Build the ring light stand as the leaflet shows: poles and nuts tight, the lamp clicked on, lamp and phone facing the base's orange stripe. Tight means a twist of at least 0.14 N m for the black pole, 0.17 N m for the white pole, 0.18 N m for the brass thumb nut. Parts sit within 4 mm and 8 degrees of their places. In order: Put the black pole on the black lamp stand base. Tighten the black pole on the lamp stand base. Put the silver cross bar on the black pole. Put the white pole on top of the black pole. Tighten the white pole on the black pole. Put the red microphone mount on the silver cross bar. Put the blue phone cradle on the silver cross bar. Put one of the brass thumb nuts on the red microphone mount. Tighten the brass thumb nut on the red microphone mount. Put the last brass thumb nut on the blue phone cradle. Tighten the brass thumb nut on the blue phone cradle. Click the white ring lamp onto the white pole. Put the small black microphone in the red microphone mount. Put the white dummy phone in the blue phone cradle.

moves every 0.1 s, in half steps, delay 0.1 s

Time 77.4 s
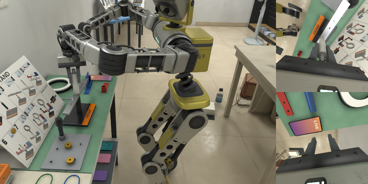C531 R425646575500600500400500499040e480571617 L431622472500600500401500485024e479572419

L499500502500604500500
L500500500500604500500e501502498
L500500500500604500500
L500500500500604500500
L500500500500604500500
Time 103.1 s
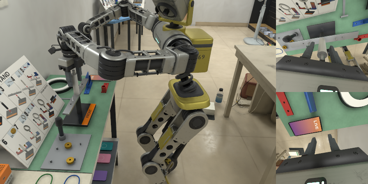C531 R425646575500600500400500499040e480571617 L431623472500600500546500589050e479576419

L500500500
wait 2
L500488500
L500472500
L500452500
L500440503
L503432510500498500500
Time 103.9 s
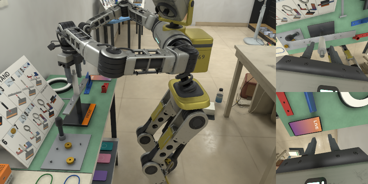C531 R425646575500600500400500499040e480571617 L431617472500600500546500589050e479573419

L506432519500494500500
L510448540500488500500e494464532
L515472561500480500500
L520506574500464500500
L522536578500448500500
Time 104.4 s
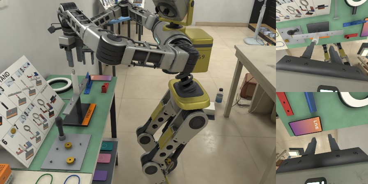C531 R425646575500600500400500499040e480571617 L433602481500600500538500593050e477565427

L523558577500436500500
L525570571500430500500e484516538
L526570566500428500500
L525568563500430500500
L526570566502428501500
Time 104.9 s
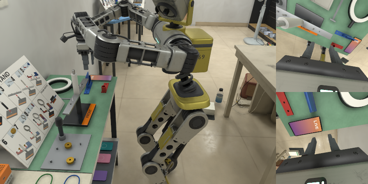C531 R425646575500600500400500499040e480571617 L440617501500600499479501598050e473569438

L526572569502426501500
L525570568502428501500
L524568565500430500500e493524557
L524570565500428500500e496526559
L526570566502426501500e499530559
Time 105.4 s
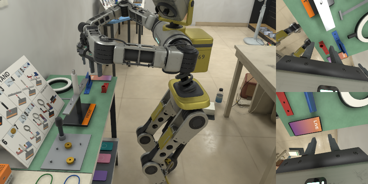C531 R425646575500600500400500499040e480571617 L447637519500600499423500563050e470577452

L525566563502430501500
L521558555500438500500
L515544541500454500500
L510526527502472501500
L505512511502486501500
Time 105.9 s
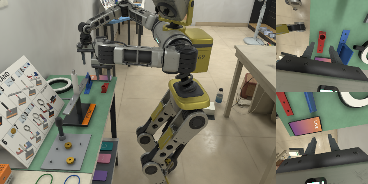C531 R425646575500600500400500499040e480571617 L453653535500600499400500509050e471585467

L500504503
hold
hold
hold
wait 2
L500510500
